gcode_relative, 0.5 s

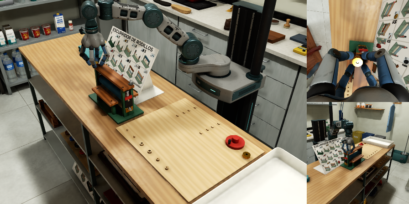R 655 -267 200, 0 0 -100, -79 62 0, 38, tips 0 -29 157, 28 0 157, 0 28 158, -28 0 158. Base. Camera 1209 986 875, -48 -67 -56, -81 59 0

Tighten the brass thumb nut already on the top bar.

G91 G1 X0.3 Y-0.3 Z-0.3 A-0.2 B0.2 C-2.1 S29.1
M100 (thumb) 0.0 3.3 0.9
M100 (index) -4.4 0.0 0.9
M100 (middle) 0.0 -5.3 -0.1
M100 (ring) 5.4 0.0 -0.1
